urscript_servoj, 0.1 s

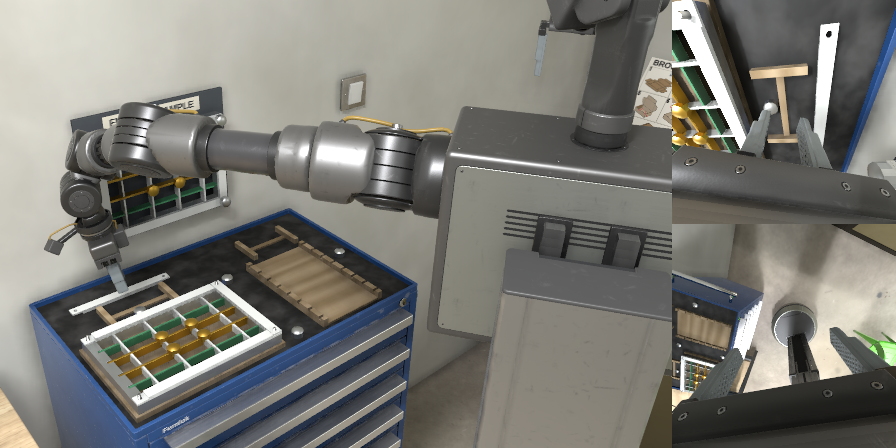R joints 143 -10 -117 70 -78 62 163, 488 12 497, 0 0 -100, 0 -100 0, 110. L joints 59 93 -98 51 -58 37 3, 197 812 71, 13 -17 -98, 79 62 -1, 34. Torso joints 931. Base. Camera -797 114 850, 85 22 -49, 26 -96 3
servoj([2.5040, -0.1730, -2.0505, 1.2130, -1.3645, 1.0773, 2.8364]) # right
rq_move(0) # right
servoj([1.0259, 1.6284, -1.7140, 0.8830, -1.0188, 0.6531, 0.0459]) # left
rq_move(175) # left
set_torso([0.931])
set_base([0.000, 0.000, 0.0000])

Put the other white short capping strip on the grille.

servoj([2.5040, -0.1754, -2.0545, 1.2093, -1.3643, 1.0805, 2.8333]) # right
servoj([0.9799, 1.5234, -1.7887, 0.6474, -0.9472, 0.7995, 0.1708]) # left
set_base([0.000, 0.000, -0.0002])
